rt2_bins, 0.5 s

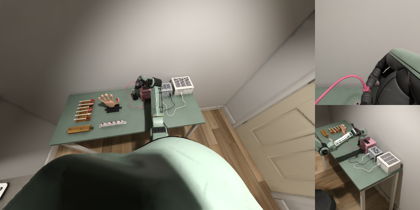R 599 475 176, -29 64 -71, 91 41 0, 1, tips 23 42 128, 25 68 130, 8 55 76, -14 52 67. Base. Head 25 56. Camera 94 30 834, 50 24 -83, 43 -90 0

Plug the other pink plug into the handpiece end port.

0 117 150 114 130 129 128 255 128 128 128 128 128 128 128 128 128 128 128 128 128 128 128 128 128
